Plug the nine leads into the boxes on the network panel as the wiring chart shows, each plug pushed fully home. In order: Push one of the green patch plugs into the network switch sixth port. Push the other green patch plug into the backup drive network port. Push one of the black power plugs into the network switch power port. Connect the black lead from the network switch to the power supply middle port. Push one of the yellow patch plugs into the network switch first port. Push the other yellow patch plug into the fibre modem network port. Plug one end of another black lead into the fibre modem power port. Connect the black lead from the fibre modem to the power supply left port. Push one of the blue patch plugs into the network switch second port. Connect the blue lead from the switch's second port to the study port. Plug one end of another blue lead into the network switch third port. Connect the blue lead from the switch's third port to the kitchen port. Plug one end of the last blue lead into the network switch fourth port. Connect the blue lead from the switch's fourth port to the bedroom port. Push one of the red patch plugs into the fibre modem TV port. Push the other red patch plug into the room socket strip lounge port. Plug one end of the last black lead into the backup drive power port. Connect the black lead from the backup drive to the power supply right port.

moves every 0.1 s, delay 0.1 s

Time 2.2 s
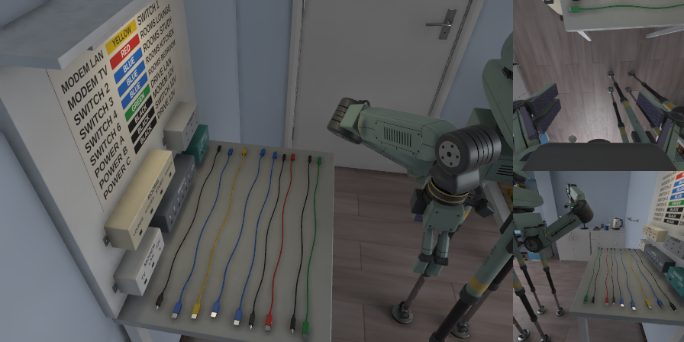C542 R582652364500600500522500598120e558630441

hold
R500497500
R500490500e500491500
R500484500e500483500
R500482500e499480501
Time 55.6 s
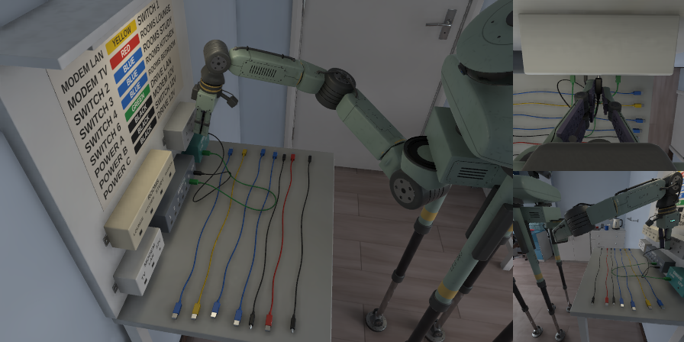C542 R458667487474597504517500599011e558638495

R490501501
hold
hold
R497500501
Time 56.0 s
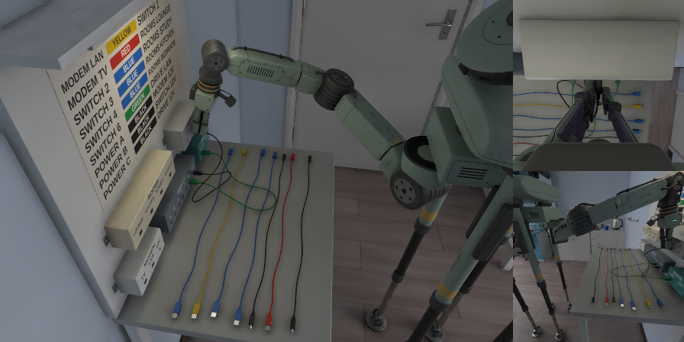C542 R456667488474597505517500599011e557638494

R499500500500500502510
R500500500
hold
hold
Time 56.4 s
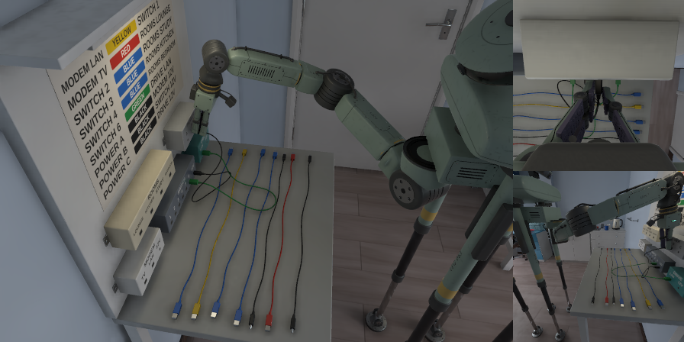C542 R456667487473596504517500599015e557638494

R500499500
R503496500e504495500
R507492499
R514485497500499500500
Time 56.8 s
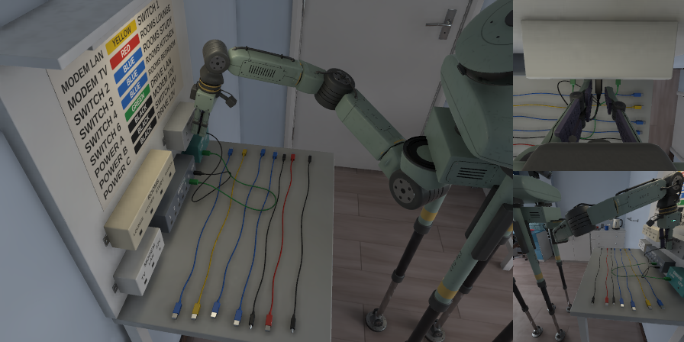C542 R457667488473596505517500599021e558638495

R521480495500498500503
R527482491500494500500
R529487483500490500500e522494510
R521497471500487499500e513498506
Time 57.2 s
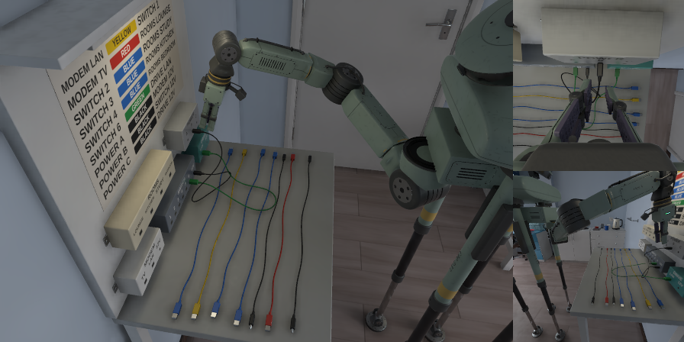C542 R465660485472596504513500599024e565635497

R510505459500484499500e499502501
R501513451499482499500e490507498
R497516448499481499500e485509496
R496517447500481499500e480510493
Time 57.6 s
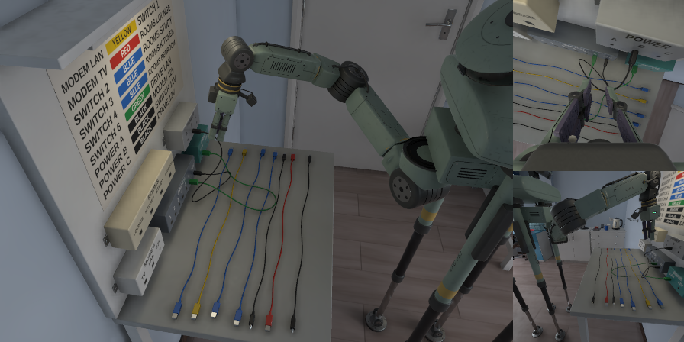C542 R471661469472596498491499600024e567635499

R496516448500482500500e480509492
R496517448499482500500e479511491
R496517447499481499500e476510488
R495517448500482499500e475509485
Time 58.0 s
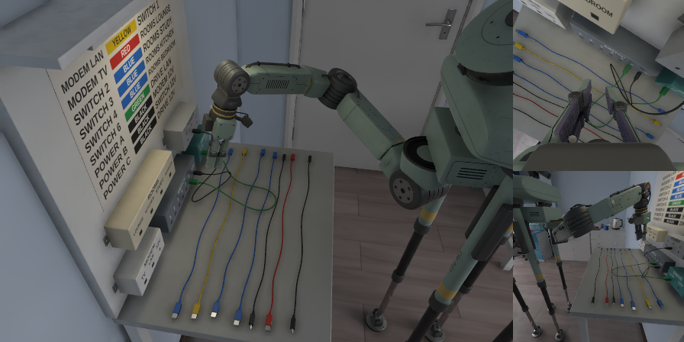C542 R469668446474596490463500593024e558639495

R495517447500482500500e474510483
R496517447500481500500e474509481
R496516449500482500500e475509480
R496517448499481500500e473511477
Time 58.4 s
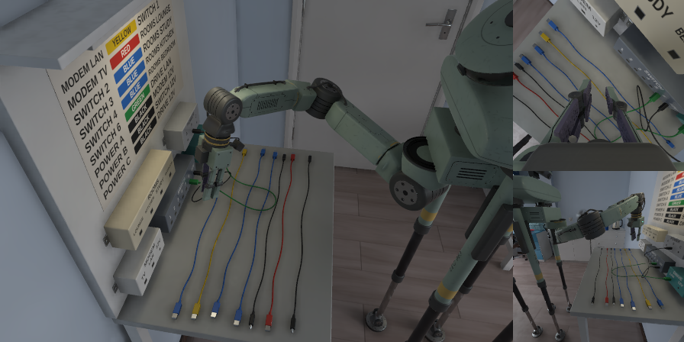C542 R467675424479597485439500580024e547643488

R495516448499482500500e474510475
R495516448500482500500e474508471
R496517447500482500500e475509469
R496517447500481500500e476510467
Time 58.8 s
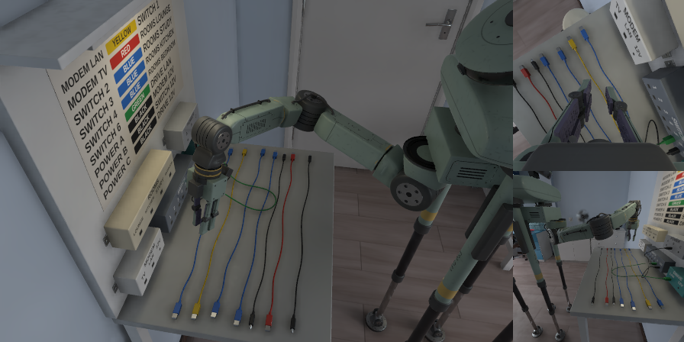C542 R465682401485597479420500560024e535647476

R496517447500481501500e477510465
R496518450500482501500e480511466
R496520456500484500500e482512466
R497522468499487500500e487513475
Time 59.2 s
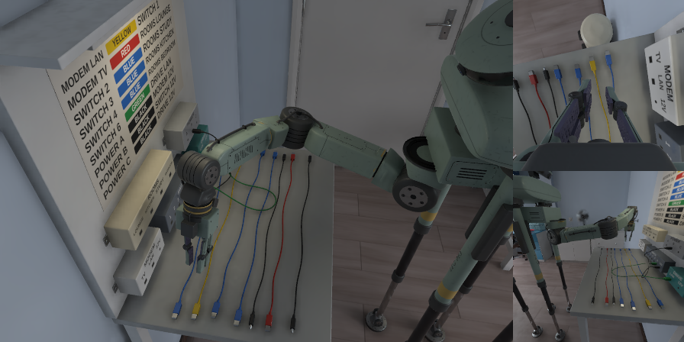C542 R463690378491597476406500535024e525651461

R498523480499490500500
R499516492500495501500
R500508498500498501500
hold
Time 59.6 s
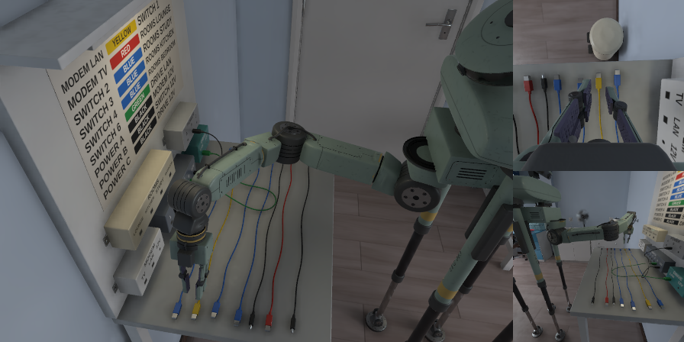C542 R462699368495597475402500521024e521656453

hold
hold
R500505501
R500510501500499500500
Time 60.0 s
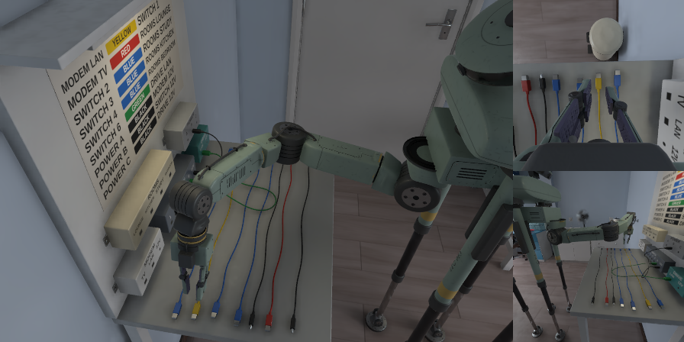C542 R462700369495597475402500520024e521657453

R500519502500498500500
R500525502500498500500
R500528503500498500500e501512505
R500526502
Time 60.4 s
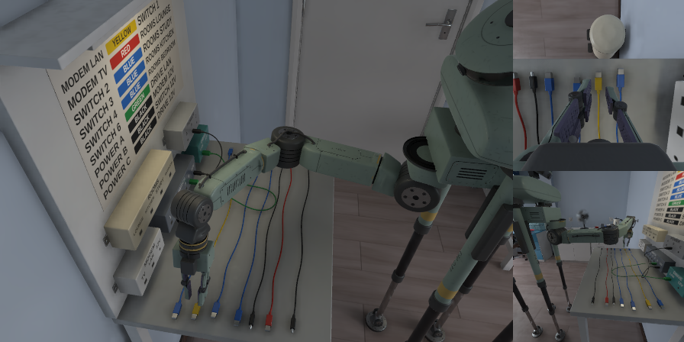C542 R462709369495597475402500518024e521661455

R501521501500499500500
R501517500
R500511500
R500506500
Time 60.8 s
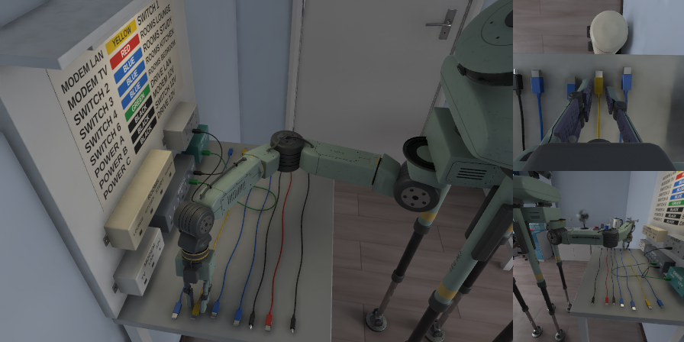C542 R462717370496597475401500516024e521666456

R500502500
R500501500500500500476
hold
hold
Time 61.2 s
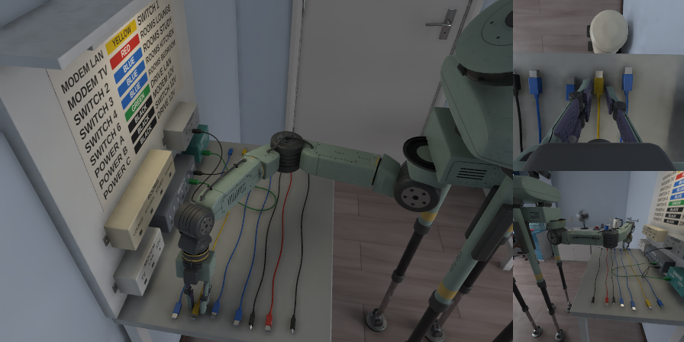C542 R462718370496597475401500516021e521666456

hold
hold
hold
hold
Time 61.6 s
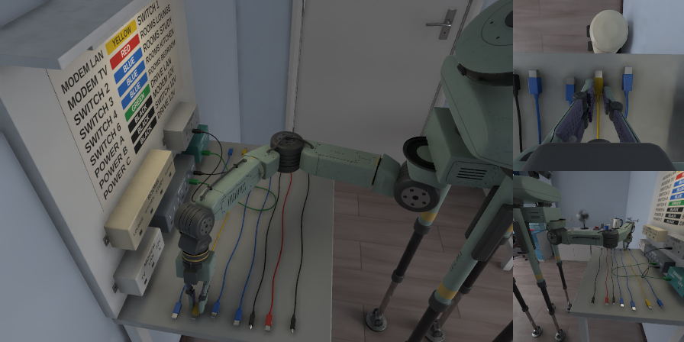C542 R462718370496597475401500516014e521666456

hold
R500496500
R500490501500501500500
R500482502500504500500
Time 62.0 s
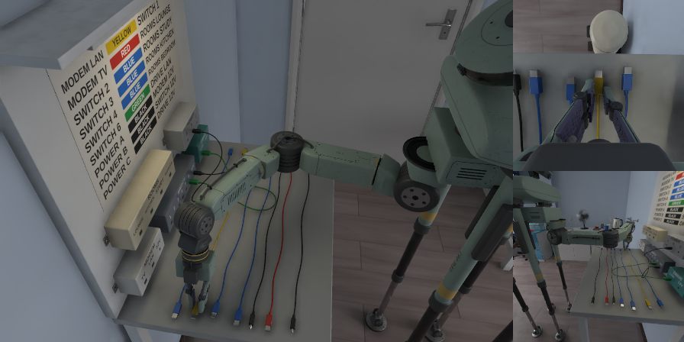C542 R462717370496597475401500517014e521666456

R500477504500508500500e503485505
R500479510500513500500e505484510
R500486516500516500500e506489513
R500492520499518499500e508493517
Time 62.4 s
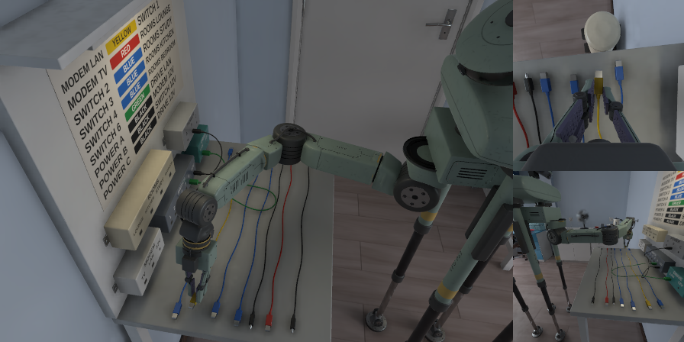C542 R462708373491597476405499531014e522661458

R500495523499518499500
R500496524500518500500
R500497523500518500500
R500497523500518500500
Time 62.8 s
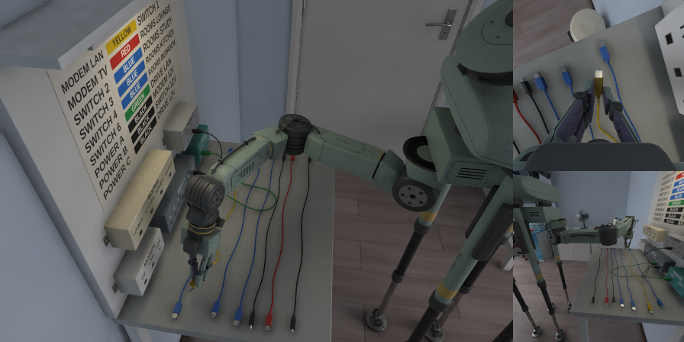C542 R462706383485596478417500555014e526658466

R499496524500518500500
R499496524501519500500e510492514
R500497523500518500500e510490513
R500497523500518500500
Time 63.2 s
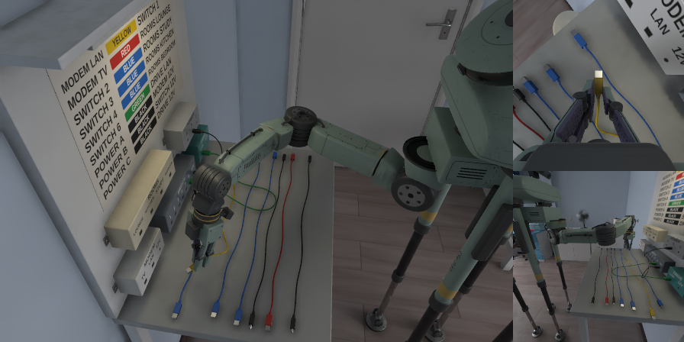C542 R462705393480596483436500576014e530656473

R500496523500518500500
R499496524500519500500
R499496524500519500500
R500497523500518500500e509491509
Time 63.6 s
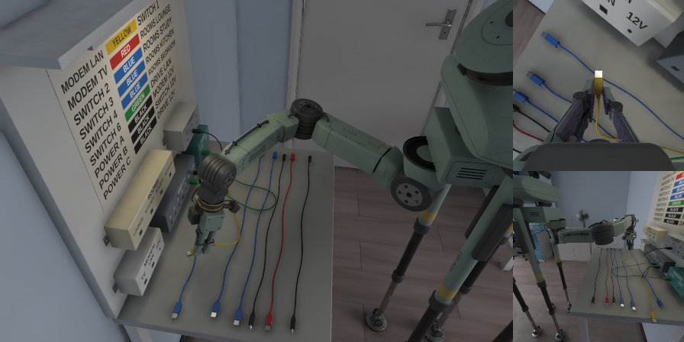C542 R462703403475596489459500591014e535653478

R500497523500518500500
R499496524500518500500
R499496522501518500500
R497498522501518500500
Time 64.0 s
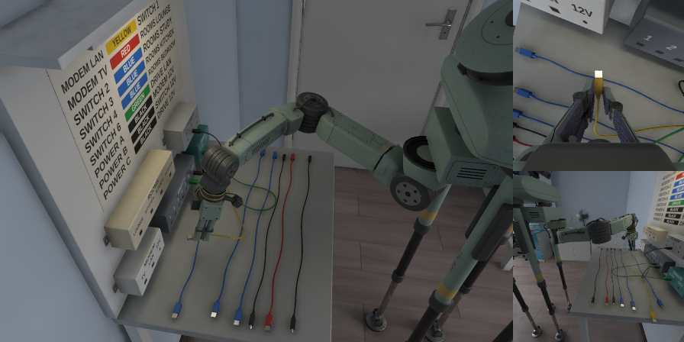C542 R462701413473596496485500599014e539651482

R493499519500518500500e503493501
R486502516500516500500
R481503511500513500500
R482503506500509500500
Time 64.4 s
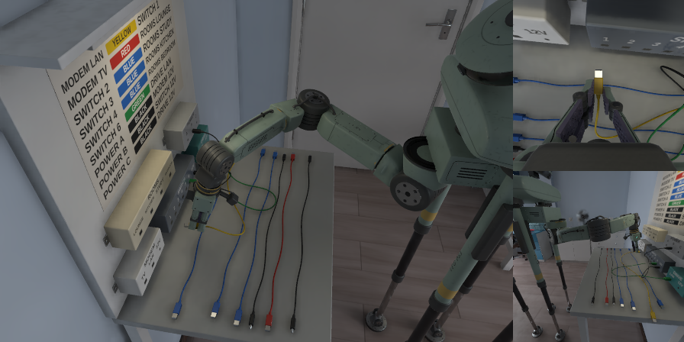C542 R457702421473596503510500599014e539648482

R485502504
R490501502500502501500
R495501501
R499500500500500500500
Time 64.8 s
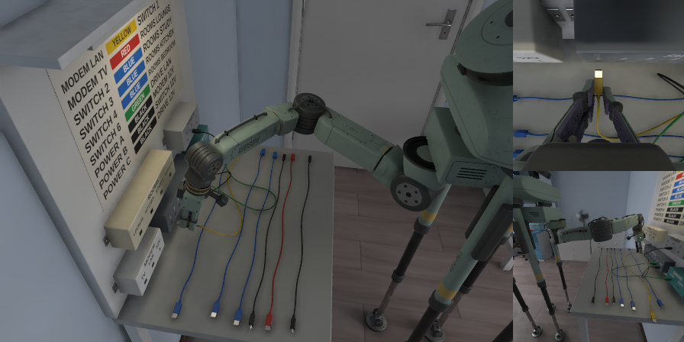C542 R452702423473596504517500598014e536649479

hold
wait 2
R499500500
R498500500
R496501500
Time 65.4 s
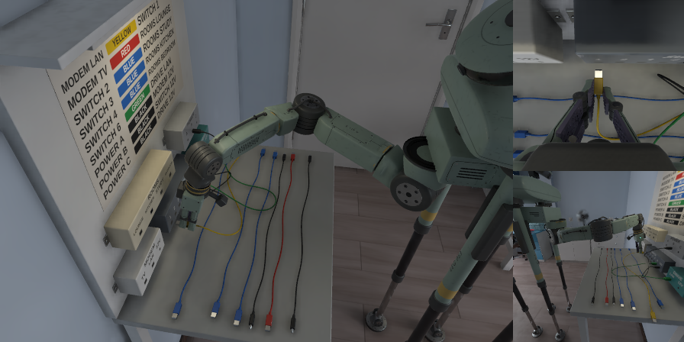C542 R452702423473596504517500599014e536650479

R495501500
R494500500
R494500501
R495500501
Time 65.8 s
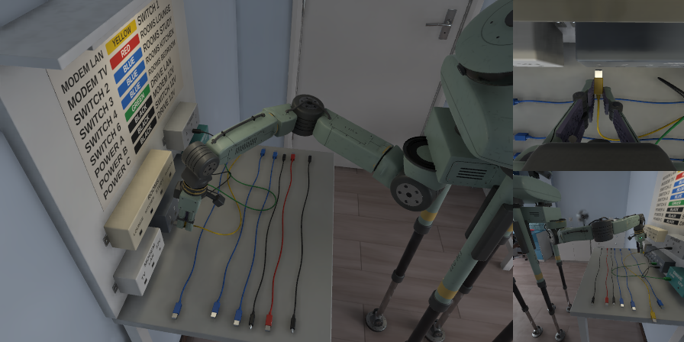C542 R449702423473596504517500599014e535650478

R495500501
R494500501
R493500501
R492500501e498496496
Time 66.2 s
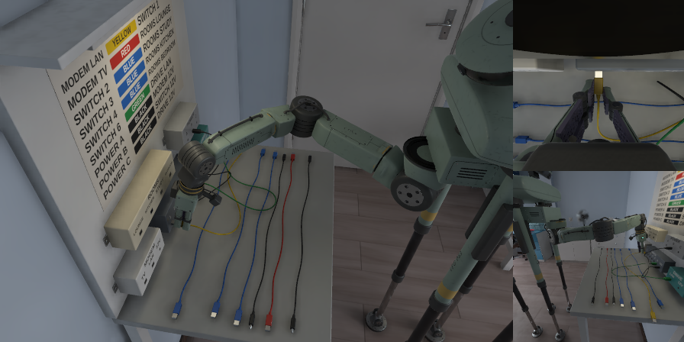C542 R448702423474596505517500599014e534650476

R492500501e498497496
R492500501
R491500501
R491501501
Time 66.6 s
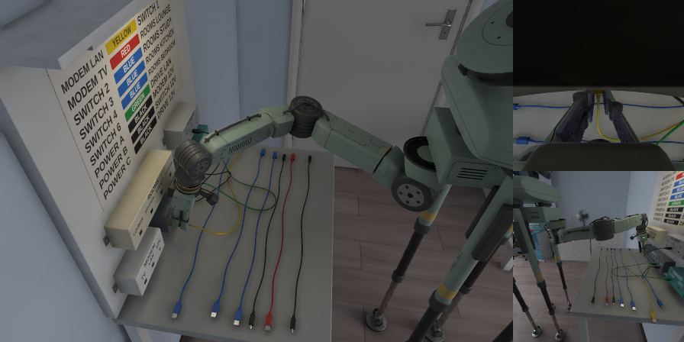C542 R446702423475597504517500599014e533650475

hold
hold
R497500500
R499500500500500502510
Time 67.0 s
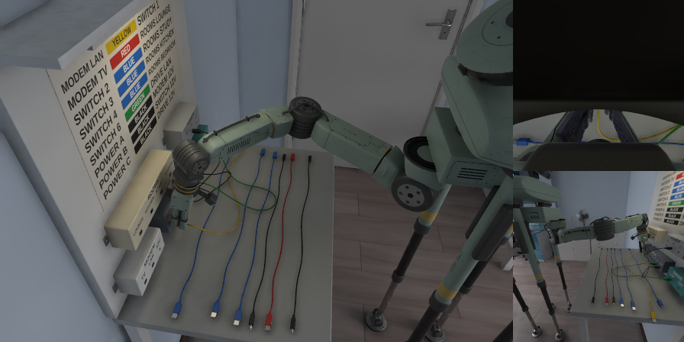C542 R445702423475597505517500599014e533650474

R500500500
hold
hold
hold
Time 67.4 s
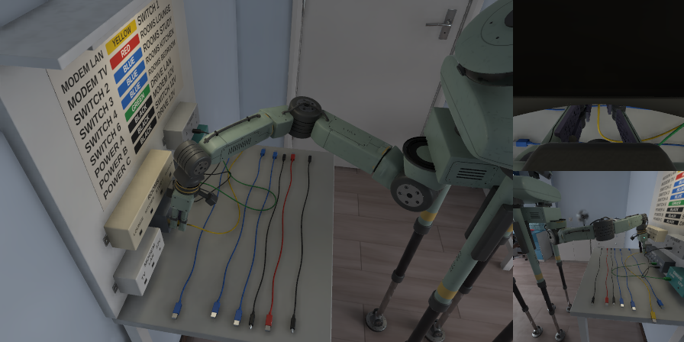C542 R445702423474596505517500599024e533650475

R502497500
R506492499
R513485498500501500500
R520481497500502500500
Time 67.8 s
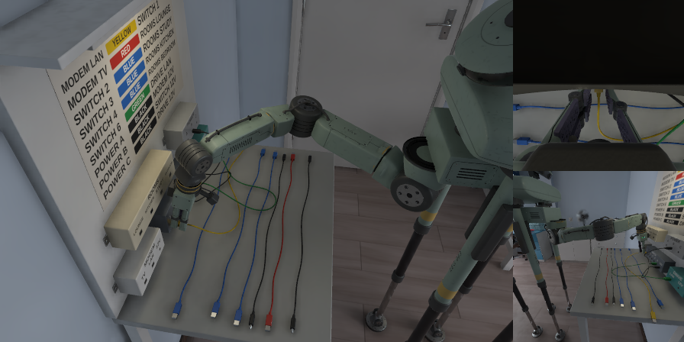C542 R446701423474596504517500599024e534649476

R527479499500505500500e513484511
R532478503500508500500e517481513
R528477514500512500500e519482514
R523475527500515499500e521484515
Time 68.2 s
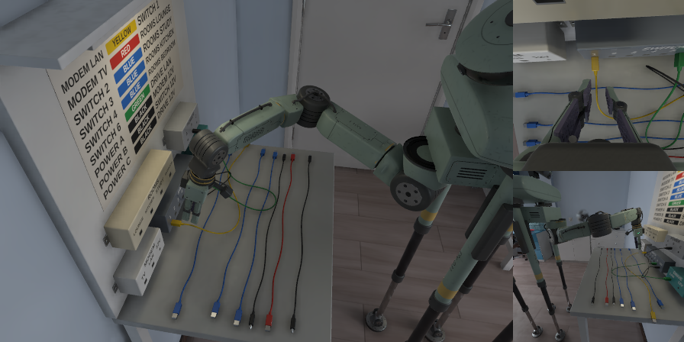C542 R457692423473596506524500597024e540643480

R517473537500517499500e521484514
R513472541500517499500e521485513
R511472543500517499500e521485511
R511472543500518499500e521485510
